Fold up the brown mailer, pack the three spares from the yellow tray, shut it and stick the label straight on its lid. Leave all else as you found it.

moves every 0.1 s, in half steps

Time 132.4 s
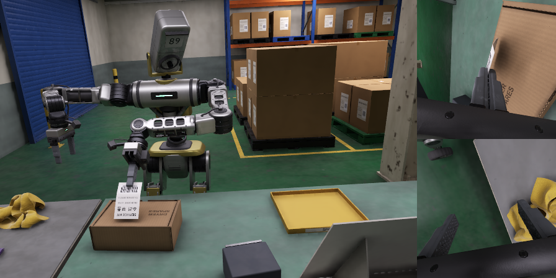C518 R349603526500600500489500401088e315549590 L428605462494564424505577564000e503568513

hold
hold
L501500498
hold
L500504500
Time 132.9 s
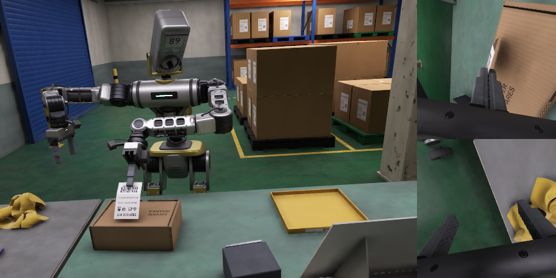C518 R349603526500600500489500401088e315549590 L429605461494564424505577564000e503568513

L500520500
L499540502e499506502
L500548513e500500500
L502548523e502506501
L501546525e499508502
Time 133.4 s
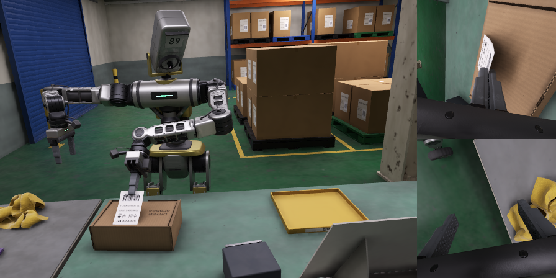C518 R349603526500600500489500401088e315549590 L429615464494564423505577564000e503570513

L502546519e497502501
L501540512e493504501
L499532506
L500518504
hold
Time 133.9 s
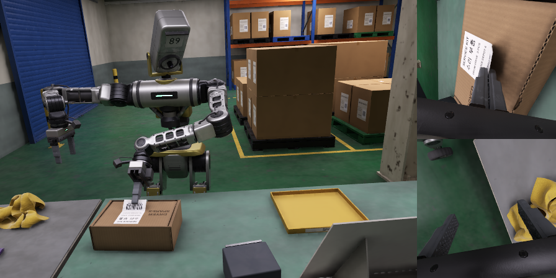C518 R349603526500600500489500401088e315549590 L429623467494564423505577563000e502572514

L502502501
L500500500
hold
hold
L500500500502500501513
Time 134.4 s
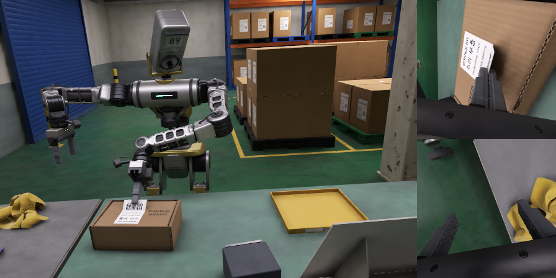C518 R349603526500600500489500401088e315549590 L429623467494564423505577564000e502571514

hold
L500498500500500500500
hold
L501500503513500500500
L502504505538500496500
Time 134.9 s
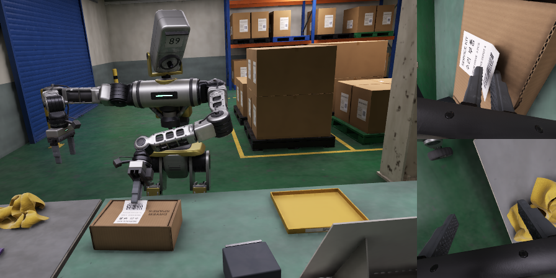C518 R349603526500600500489500401088e315549590 L429624467494567426505574567013e502571514

L501504507554500495500
L500504509560500495500
L499504511553500496500
L500504513537500498500
L500502518522500500500
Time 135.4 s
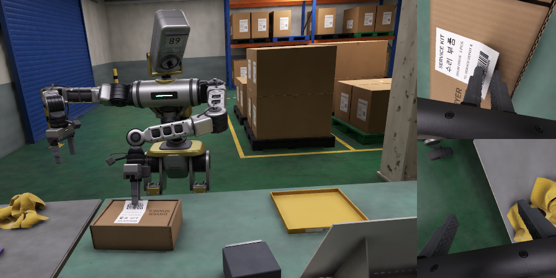C518 R349603526500600500489500401088e315549590 L429625469497593464507536593013e498567513

L502502519512500499500
L502490505493500501500
L498468481470500503500
L498462472465500503500
L498480486481500502500
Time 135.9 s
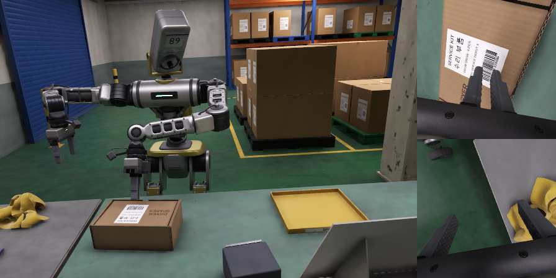C518 R349603526500600500489500401088e315549590 L429620469496589454507546588013e501565513

hold
hold
hold
L502514492
L502526486500502500500
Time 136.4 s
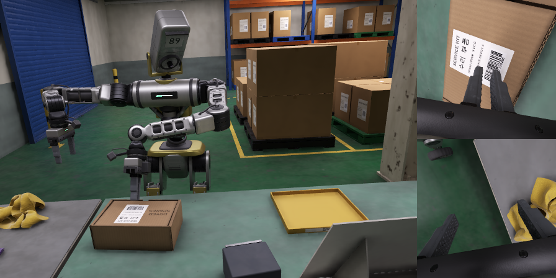C518 R349603526500600500489500401088e315549590 L429621467496588452507548587013e501566513

L501534489
L499532497
L500520500
L500506500
L499494497501500498500
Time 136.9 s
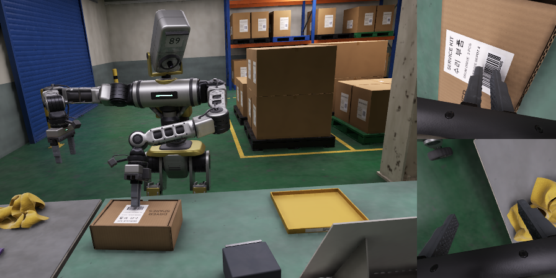C518 R349603526500600500489500401088e315549590 L429625466495587452507549587013e500568513

L499482488
L497480461
L495492442
L496514458
L499526484
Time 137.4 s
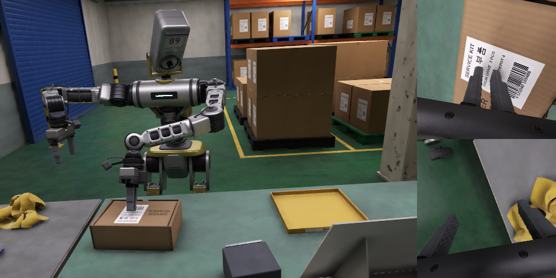C518 R349603526500600500489500401088e315549590 L428625456496588452508548587013e496567513

L501518498
hold
L499494497
L499482488
L497482461
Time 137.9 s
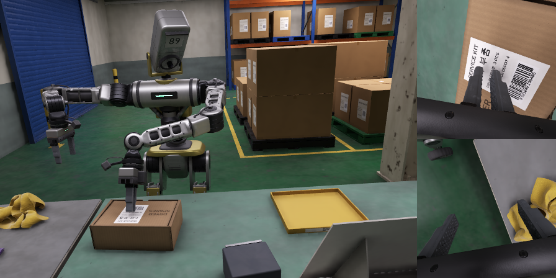C518 R349603526500600500489500401088e315549590 L428623454496588452508548587013e495567513

L495496442
L497514456
L498524486
L500518500
L500508500
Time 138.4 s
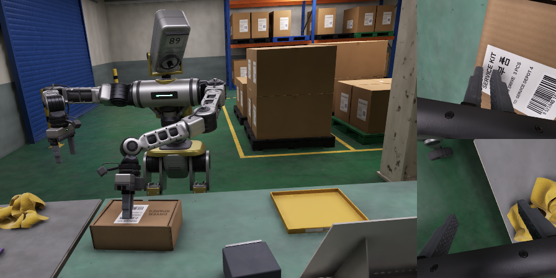C518 R349603526500600500489500401088e315549590 L427625447496587451508549587013e488567514

L501496498
L500484496
L500482496
hold
L500498500
hold
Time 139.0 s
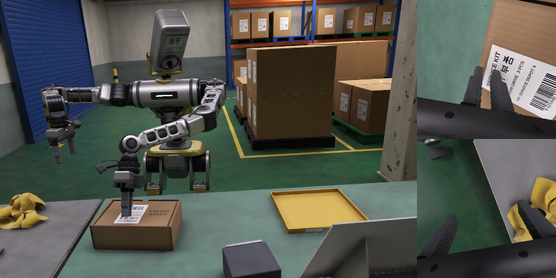C518 R349603526500600500489500401088e315549590 L427622446496588452508548587013e488566514

L501494503500500500540
L505460518500500500540
L515428534500500500540
L544432543500500500527
L573456546
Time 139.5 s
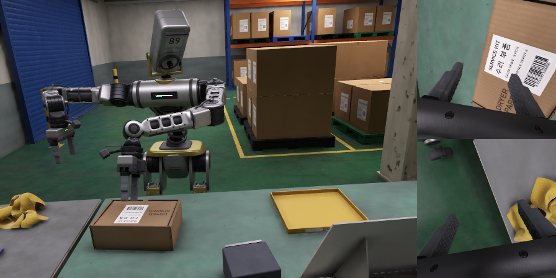C518 R348603526500600500489500401088e315549590 L432611453496587451508549587070e498560512

L590474543
L595484543
L596488544
L597488542
L597488542
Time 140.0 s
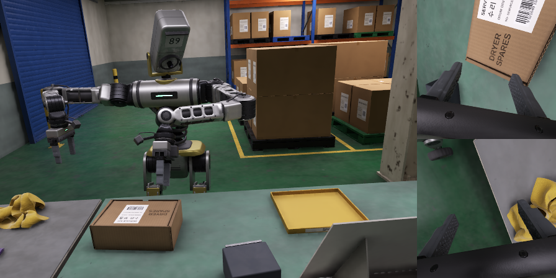C518 R349603526500600500489500401088e315549590 L457605464496587451508549587070e527558517

L597488542
L599488543
L591488541
L556492527
hold
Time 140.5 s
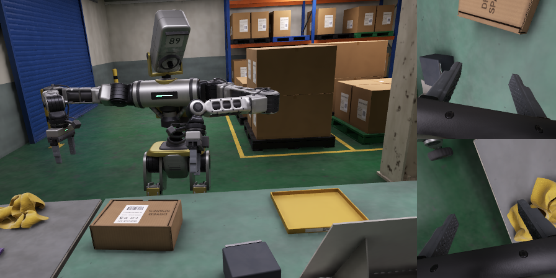C518 R349603526500600500489500401088e315549590 L480602475496587451508549587070e549556529

hold
hold
hold
hold
hold
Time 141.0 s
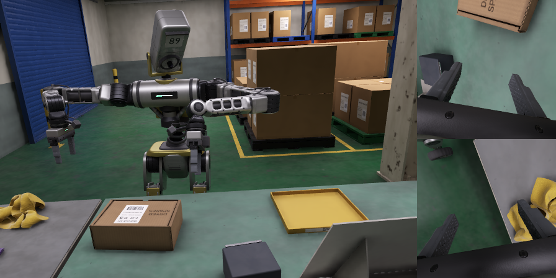C518 R349603526500600500489500401088e315549590 L480602475496588452508548587070e549556529

hold
hold
hold
hold
hold
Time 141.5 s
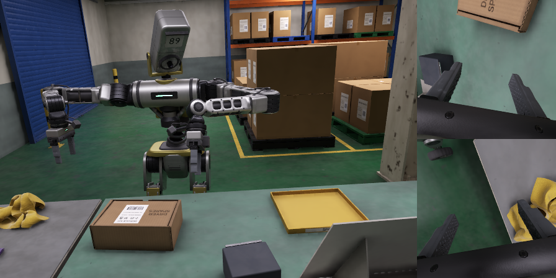C518 R349603526500600500489500401088e315549590 L480602474496588452508548587070e549556529

done
